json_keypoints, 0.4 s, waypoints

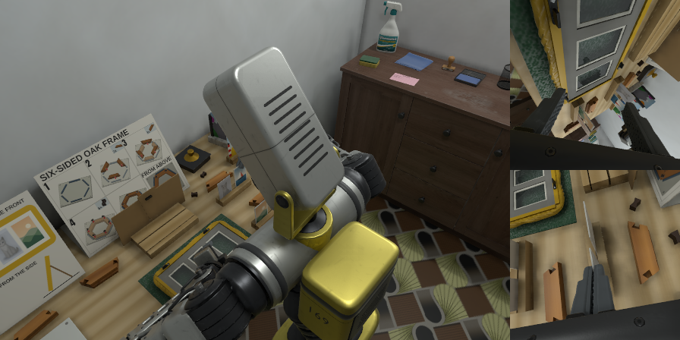R 532 -291 104, -6 61 -79, 100 4 -4, 1. L 307 27 99, 56 -57 -60, 73 0 68, 74. Base. Camera -233 399 1014, 52 -52 -67, -72 -69 -3
{"right": {"points": [538.9, -363.9, 198.6, 521.7, -291.3, 104.1, 542.3, -290.5, 103.2]}, "left": {"points": [240.1, 94.7, 171.5, 341.8, 26.9, 130.8, 273.1, 26.7, 67.3]}, "base": [0.0, 0.0, 0.000]}

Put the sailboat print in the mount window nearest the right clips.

{"right": {"points": [528.8, -365.7, 249.5, 501.0, -282.7, 166.7, 520.4, -277.6, 167.7]}, "left": {"points": [243.9, 102.0, 163.7, 333.7, 9.9, 156.3, 297.0, 28.3, 72.3]}, "base": [-0.1, 0.0, 0.000]}
